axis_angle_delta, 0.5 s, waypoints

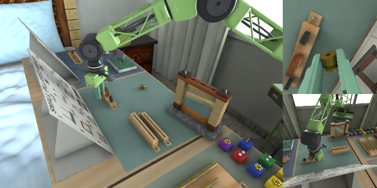R 1092 -1 61, -5 3 -100, 37 93 1, 23. Base. Camera 957 686 585, -6 -80 -59, -100 4 4

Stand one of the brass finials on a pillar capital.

position: -7.5 0.2 5.4; rotation: -0.06 -0.42 0.90 31.0; gripper: 0.0
base: 0.0 0.0 0.0
